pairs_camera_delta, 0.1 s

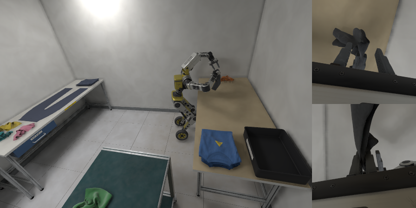R 828 -445 1975, 50 -53 69, -68 26 69, 9. L 830 -494 1997, 55 81 21, 67 -27 -69, 55. Base. Camera 1913, -13 -83 -54

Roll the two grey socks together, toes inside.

R: grip=-2 | L: position x=+6 y=-25 z=+14 rotation rx=+0.0 ry=-0.1 rz=+0.0
